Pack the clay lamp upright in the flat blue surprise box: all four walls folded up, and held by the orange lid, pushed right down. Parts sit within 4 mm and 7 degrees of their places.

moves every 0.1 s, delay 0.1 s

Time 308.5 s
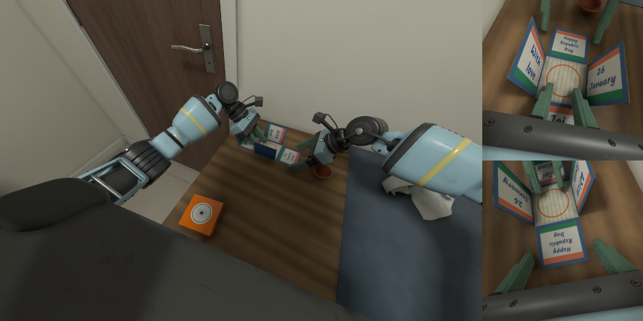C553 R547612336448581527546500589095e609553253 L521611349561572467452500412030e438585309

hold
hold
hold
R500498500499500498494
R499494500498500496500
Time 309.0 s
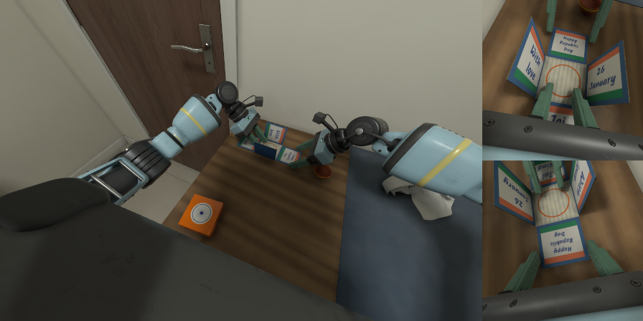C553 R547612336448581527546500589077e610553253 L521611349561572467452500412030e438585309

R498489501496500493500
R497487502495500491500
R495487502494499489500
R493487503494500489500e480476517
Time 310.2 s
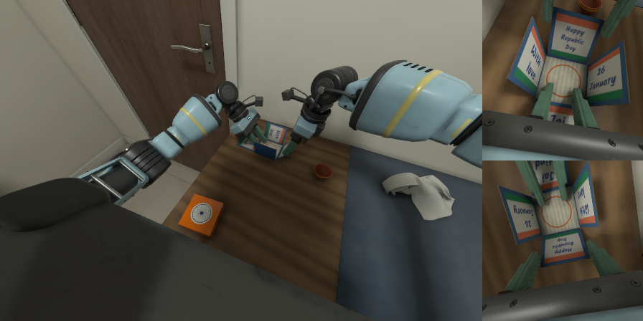C553 R541600339482598510546500589080e589535268 L521611349561572467452500412030e438585309

hold
R502501500501500502500
R513506494503500508500
R524512489507500513500
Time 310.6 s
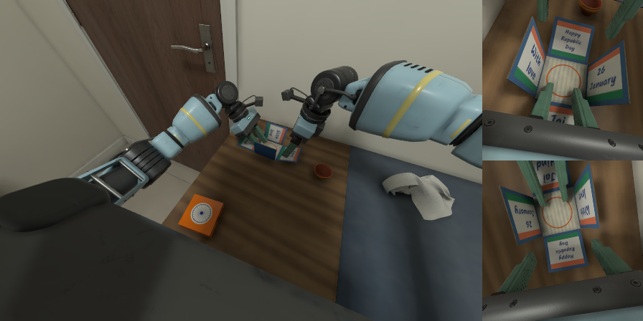C553 R541600339481598510546500589090e590535267 L521611349561572467452500412030e438585309

R527520487509500516503
R522523489508500517500
R516520493508500517500
R510513496508500516500
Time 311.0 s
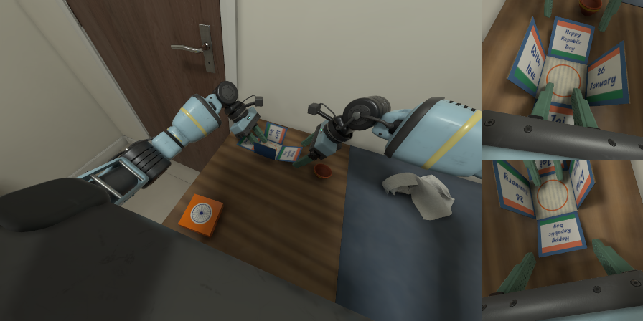C553 R552609333457588522546500589093e611548252 L521611349561572467452500412030e438585309

R505506498505500510500
hold
hold
R500501500500500500465
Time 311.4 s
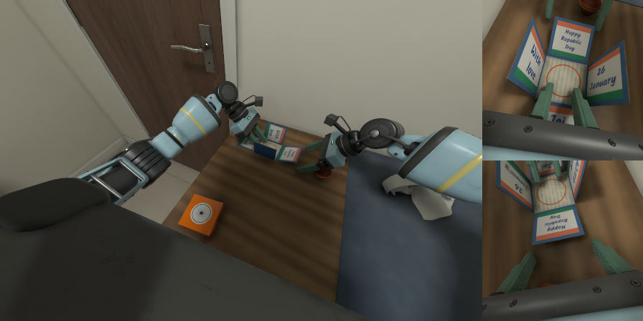C553 R554611332447580528546500589093e614553249 L521611349561572467452500412030e438585309

R500501500
hold
hold
hold
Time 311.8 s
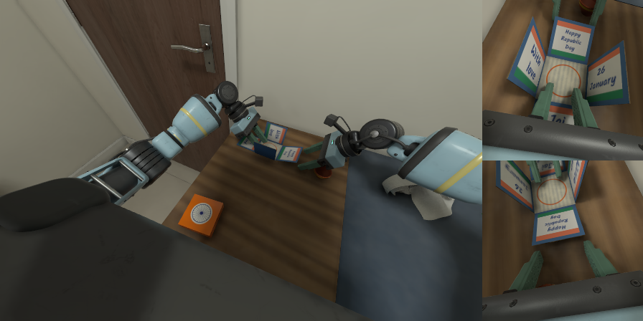C553 R554611332447580528546500589060e614553249 L521611349561572467453500412030e438585309

hold
R499499501500500500486
R494495504501500503500
R488491506502500505479
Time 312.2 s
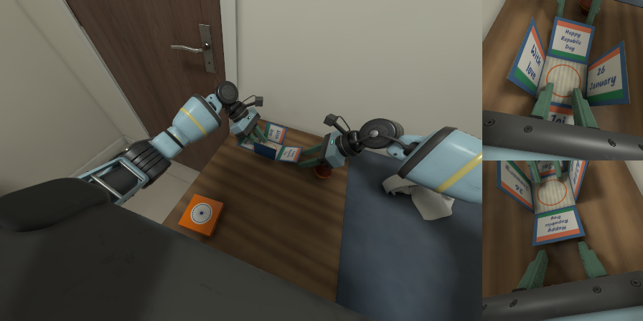C553 R553611333447580528546500589045e614553249 L521611349561572467453500412030e438585309

R484484507502500504500
R482477509
R479478511
R477484512
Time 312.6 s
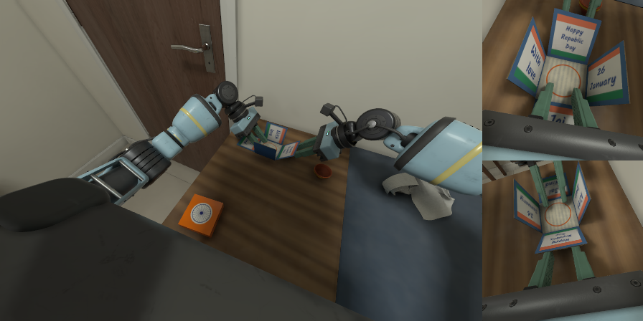C553 R546603336443577530546500589030e612551251 L521611349561572467453500412030e438585309

R475490513501500502500e484493516
R474495513502500504500e485499513
R475502513503500505500
R476507513503500506500
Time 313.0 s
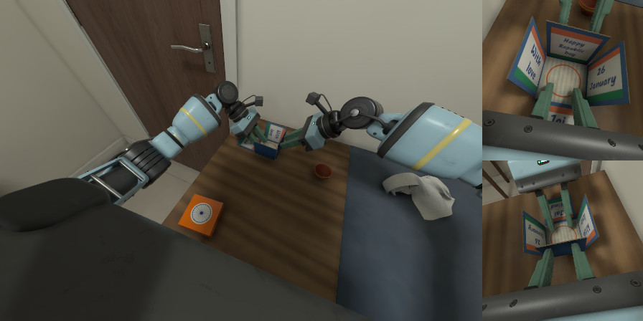C553 R535599342440574531546500589030e605549257 L521611349561572467453500412030e438585309

R479512512503500507500
R482514510504500507500
R488512506503501505500
R494507503502501503500
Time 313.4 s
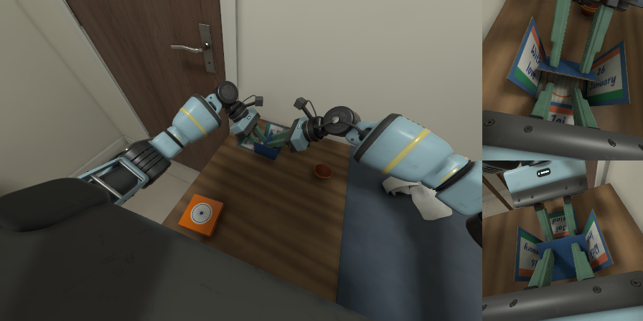C553 R526605346433566534546500589030e599557261 L521611349561572467453500412030e438585309

R498503502
R501500500
R505495498498500498500
R510490495497500495500
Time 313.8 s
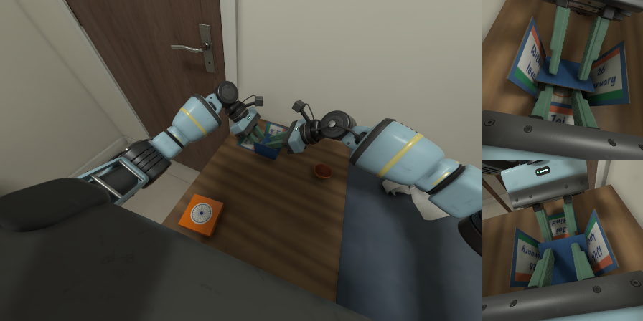C553 R526605347433566535546500589030e599558260 L521611349561572467453500412030e438585309

R516487492497500494500
R520488489497500493500
R523491488496499493500
R524495488496499494500
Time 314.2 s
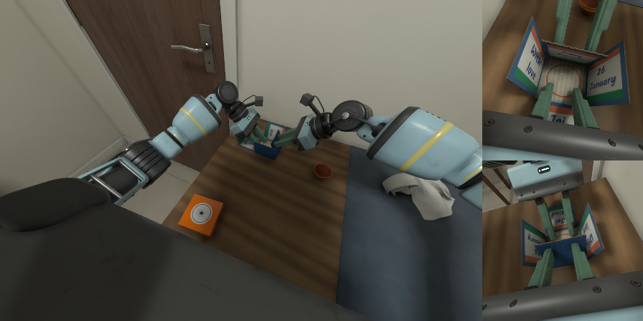C553 R533600343439573532546499589030e603552259 L521611349561572467453500412030e438585309

R521500490498500496500
R517503492499500498500
R514505493499500498500
R512504494498500497500
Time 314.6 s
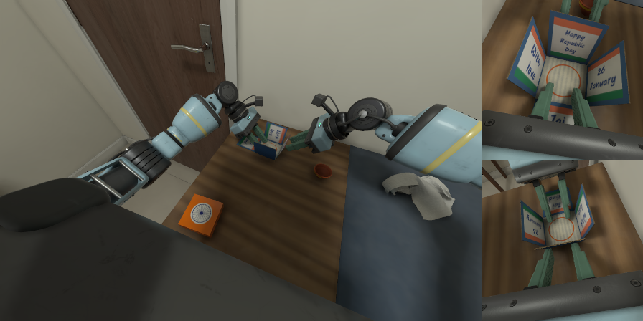C553 R542600338444577530546500589030e609549254 L521611349561572467453500412030e438585309

R506488497497500495500
R498471501496500492500
R486469507495500490500
R479479511494500489500e469473523
